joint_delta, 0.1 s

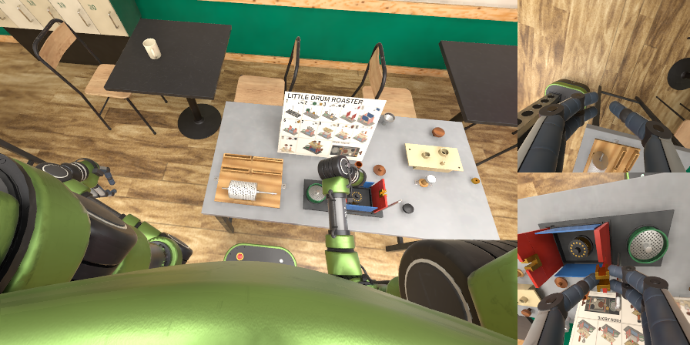R joints -5 -11 110 -51 -93 -87, 425 -306 154, 16 -19 -97, 2 98 -18, 11, tips 0 -15 145, 12 14 145, -12 13 146. L joints 64 -1 117 31 -89 134, 306 557 232, 0 0 -100, 98 19 0, 15, tips 0 17 145, 12 -16 147, -12 -16 147. Torso joints 782. Base. Camera 91 7 957, 40 4 -91, 10 -100 0

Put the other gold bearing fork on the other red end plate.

R505494498501509504489t500514494i500489496m500487496 L501500500500500500500t500500500i500500500m500500500 B500500500
